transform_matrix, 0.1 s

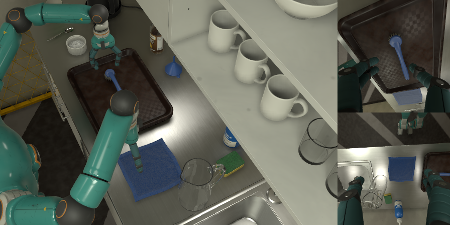R 441 -250 323, 0 0 -100, 0 100 0, 126, tips 0 -75 146, 12 74 147, -12 74 147. L 563 251 144, -4 -16 -99, 93 -37 2, 66, tips 0 42 146, 12 -41 147, -12 -41 147. Camera 224 -848 1422, 29 49 -82, 88 -47 3
right matrix: -1.000 0.001 0.000 0.441 0.001 1.000 0.001 -0.250 0.000 0.001 -1.000 0.323; gripper: 0.126; thumb: 0.000 -0.075 0.146; index: 0.012 0.074 0.147; middle: -0.012 0.074 0.147
left matrix: 0.365 0.930 -0.038 0.563 0.917 -0.366 -0.160 0.251 -0.163 0.023 -0.986 0.144; gripper: 0.066; thumb: 0.000 0.042 0.146; index: 0.012 -0.041 0.147; middle: -0.012 -0.041 0.147

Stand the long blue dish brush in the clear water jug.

left matrix: 0.224 0.974 -0.022 0.571 0.957 -0.224 -0.182 0.264 -0.182 0.019 -0.983 0.130; gripper: 0.067
